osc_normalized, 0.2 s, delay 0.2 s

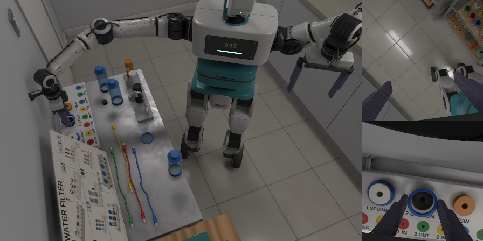R 418 -677 924, 0 0 -100, -85 -53 0, 61. L 325 297 1228, 0 0 -100, 0 -100 0, 128. Base. Camera 1058 -17 1962, -57 -11 -81, -20 98 0

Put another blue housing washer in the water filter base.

[-0.002, 0.000, -0.053, 0.000, 0.000, 0.000, 0.15, 0.000, 0.000, 0.000, 0.000, 0.000, 0.000, -1.00, 0.000, 0.000, 0.000]
